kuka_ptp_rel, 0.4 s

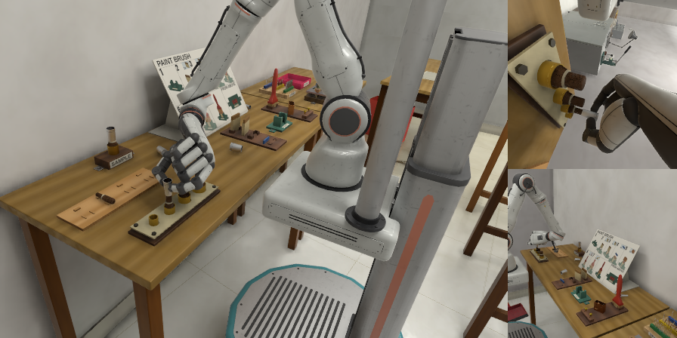R joints -12 22 129 -84 -97 -15, 367 327 94, 18 88 -44, -98 21 3, 4, tips 25 48 154, 25 83 157, 9 64 89, -14 61 80, -31 59 72. Torso joints 463. Base. Camera -88 844 535, 36 -79 -49, -89 -45 8

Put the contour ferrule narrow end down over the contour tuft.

PTP_REL {A1 -0.04, A2 -0.19, A3 0.12, A4 0.03, A5 -0.01, A6 0.08}
GRIP(8.5)
SET_thumb({thumb_x -0.7, thumb_y -5.7, thumb_z 0.0})
SET_index({index_x -1.2, index_y 5.7, index_z 0.1})
